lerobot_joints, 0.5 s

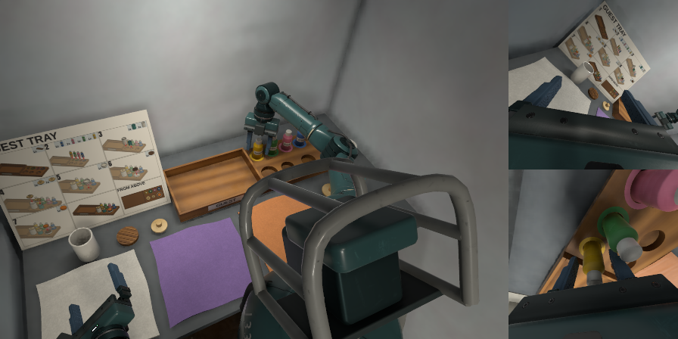R joints 50 65 -34 62 79 -104 63, 442 -544 64, -6 21 -98, -96 -29 0, 56. L joints 2 22 -15 139 19 -56 42, 460 121 160, 87 -43 -23, -25 -81 53, 110. Torso joints 336. Base. Camera 64 221 903, 30 -60 -74, -85 -52 8
{"right_j1.pos": 49.6, "right_j2.pos": 65.3, "right_j3.pos": -34.3, "right_j4.pos": 62.3, "right_j5.pos": 78.9, "right_j6.pos": -103.8, "right_j7.pos": 63.1, "right_grip.pos": 51, "left_j1.pos": 2.4, "left_j2.pos": 22.1, "left_j3.pos": -14.8, "left_j4.pos": 139.0, "left_j5.pos": 18.5, "left_j6.pos": -55.7, "left_j7.pos": 41.9, "left_grip.pos": 100, "t1.pos": 336.1, "forward.pos": 0.0, "left.pos": 0.0, "turn_left.pos": 0.0}

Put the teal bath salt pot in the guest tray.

{"right_j1.pos": 56.6, "right_j2.pos": 67.2, "right_j3.pos": -34.2, "right_j4.pos": 64.3, "right_j5.pos": 79.5, "right_j6.pos": -111.5, "right_j7.pos": 65.1, "right_grip.pos": 66, "left_j1.pos": 2.3, "left_j2.pos": 22.1, "left_j3.pos": -14.8, "left_j4.pos": 139.0, "left_j5.pos": 18.5, "left_j6.pos": -55.7, "left_j7.pos": 41.9, "left_grip.pos": 100, "t1.pos": 336.2, "forward.pos": 0.0, "left.pos": 0.0, "turn_left.pos": 0.0}
